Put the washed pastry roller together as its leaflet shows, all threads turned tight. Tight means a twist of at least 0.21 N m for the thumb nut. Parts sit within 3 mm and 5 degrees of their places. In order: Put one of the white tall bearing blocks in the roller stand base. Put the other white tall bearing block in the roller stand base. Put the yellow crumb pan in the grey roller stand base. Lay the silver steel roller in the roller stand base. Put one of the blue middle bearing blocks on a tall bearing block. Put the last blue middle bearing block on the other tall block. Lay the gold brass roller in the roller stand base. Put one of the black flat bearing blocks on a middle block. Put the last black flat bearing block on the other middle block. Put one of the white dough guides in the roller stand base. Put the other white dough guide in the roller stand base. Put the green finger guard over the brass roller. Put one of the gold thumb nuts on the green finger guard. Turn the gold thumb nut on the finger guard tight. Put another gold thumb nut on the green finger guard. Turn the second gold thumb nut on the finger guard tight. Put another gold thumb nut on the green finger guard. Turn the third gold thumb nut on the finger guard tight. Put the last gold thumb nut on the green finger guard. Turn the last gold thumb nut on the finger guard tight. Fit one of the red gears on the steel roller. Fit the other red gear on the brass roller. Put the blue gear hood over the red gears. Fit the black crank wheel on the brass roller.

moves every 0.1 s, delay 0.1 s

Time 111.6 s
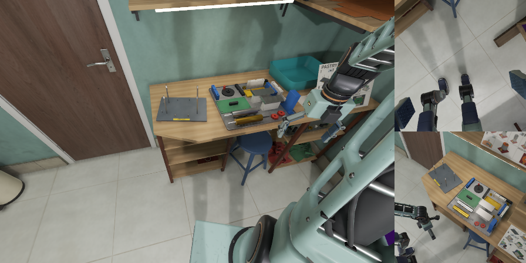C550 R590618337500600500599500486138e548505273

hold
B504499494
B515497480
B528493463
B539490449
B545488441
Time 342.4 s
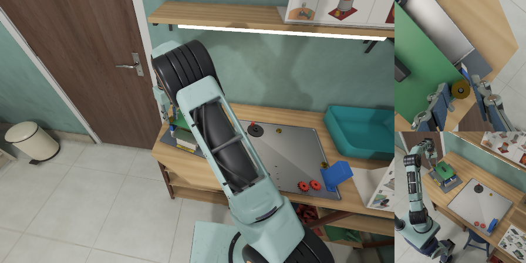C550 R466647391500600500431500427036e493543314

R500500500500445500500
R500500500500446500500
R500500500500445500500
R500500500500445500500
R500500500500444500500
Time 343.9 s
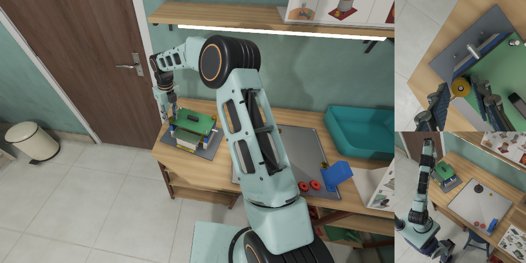C550 R466647391500600501569499573036e513543324

R499500499500445500500
R500500500500446500500
R500500500500445500500
R500500500500445500500
R500500500500445500500
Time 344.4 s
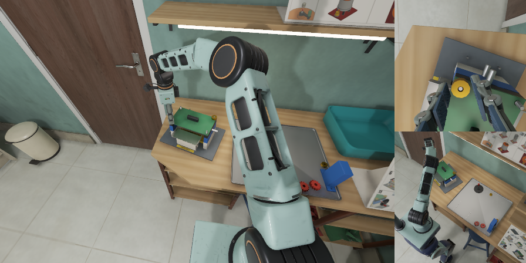C550 R466647391500600501472499596036e519546327

R500499500501444500500
R500500500501445500500
R500500500500446500500
R500500500500445499500e510511507
R500500500500445500500
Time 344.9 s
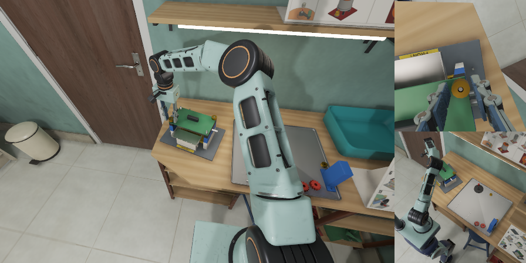C550 R466647391500600501403500525036e524550330

R500500500500449500482
R500500501500469500500
R499500500500494500500
R500500500500523500500
R500501500500545500500
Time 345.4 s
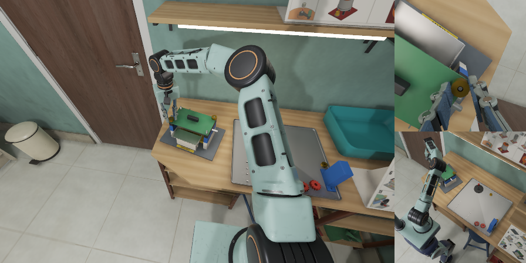C550 R466647391500600500409500459027e527553332

R500501500500554500500
R500501500500556500500
R500501500500554500500
R500501500500555500500
R500501500500555500500e493494496
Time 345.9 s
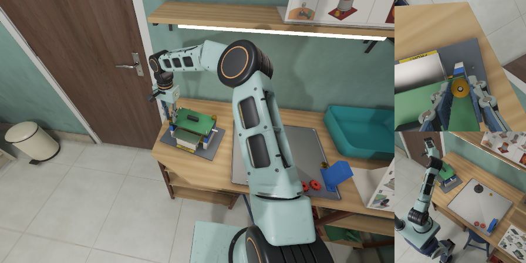C550 R466647391500600501414500551027e522549329

R500501500500555500500
R500501500500555500500
R500501500500554500500
R500501499500555500500
R500501499500555500500
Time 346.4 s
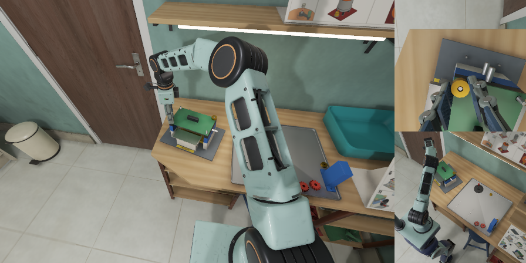C550 R466647391500600501501499600027e517545326

R500502499499555500500
R500502499499554500500
R500502499499554500500
R500502499500554500500
R500502499500554500500
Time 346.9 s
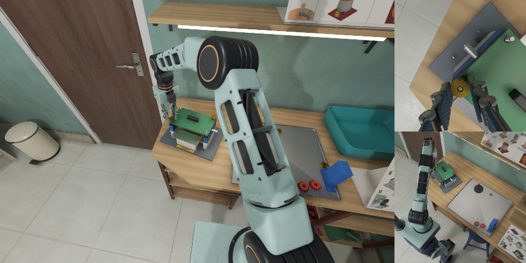C550 R466647391500600501587500549027e511543323

R500502499499555500500
R500502499499555500500
R500502499499555500500
R500502499500555500500e491500496
R500502499500555500500
